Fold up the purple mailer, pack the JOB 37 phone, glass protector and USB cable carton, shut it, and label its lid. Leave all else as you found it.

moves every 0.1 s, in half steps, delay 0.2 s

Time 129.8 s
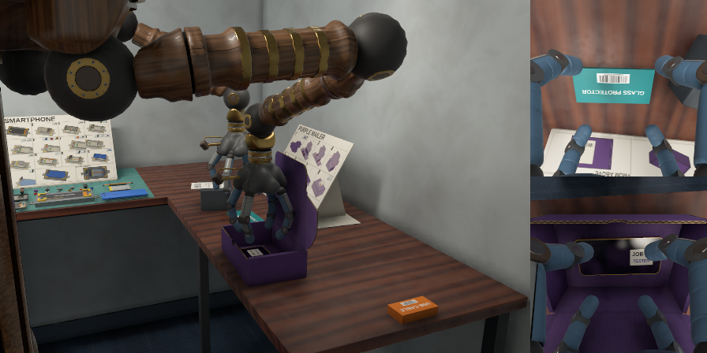C514 R497608541500600500541500591093t500443678i557500678m500556678r444500678e544495458 L478603621500600500405500531123t500572679i571500679m500429679r429500679e389478628

R501500497r499500500
hold
R501500497
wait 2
R493482486500502500500t500503500i497500500m500497500r503500500 L511518499
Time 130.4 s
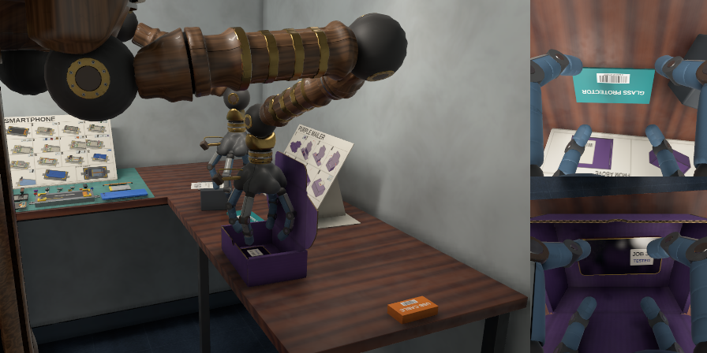C514 R497609541500600500541500591100t500440679i560500679m500560679r440500679e544495458 L478603621500600500405500531123t500572679i571500679m500429679r429500679e389478628

R486468469500506500500t500504499i496500499m500495499r505500499 L523540501500502500500
R485470445500512500500t500513497i482500496m500482496r518500496 L530556502e542554503
R486480422500518500500t500503500i497500500m500497500r503500500 L529562503500502500500e547556500
R490488404500522500500t500509499i488500498m500488498r512500498 L521554501e536548499
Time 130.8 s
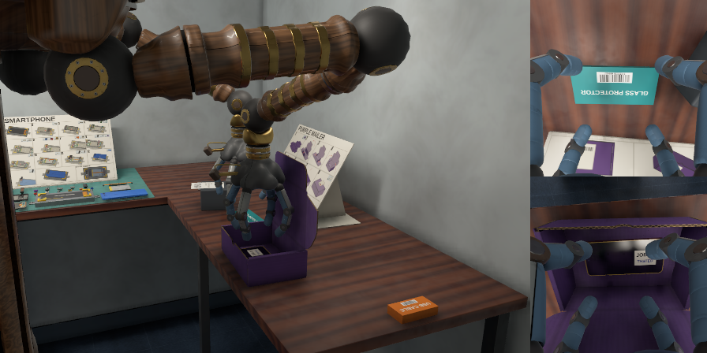C514 R495604534500600500546500589087t500446678i553500678m500553678r447500678e545491453 L483611622500600500405500531123t500572679i571500679m500429679r429500679e394485628

R497496394500526500500t500496501i506500502m500506502r494500502 L511540499502502499500
R505500392500530500500t500496501m500506501e512490410 L504518498
R513502392498532501500e508486403
R525502397498532501500e505488393 L499496498
